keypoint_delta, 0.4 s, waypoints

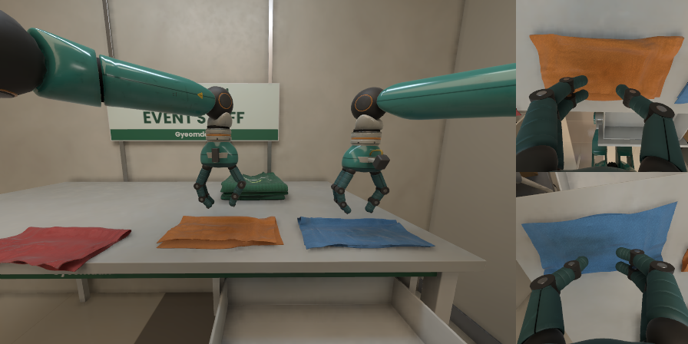R 243 145 404, -1 100 2, -100 -2 6, 39, tips 0 -29 145, 12 28 146, -12 28 146. L -94 137 420, 0 100 1, 100 0 -2, 40, tips 0 29 145, 12 -28 146, -12 -28 146. Base. Head 0 9. Camera 1021, 0 15 99, 100 0 0

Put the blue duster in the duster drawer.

R499502504510498497501501491t500500500i500501500m500500500 L505504500495501501504501500t500500501i500501500m500500500 E499500
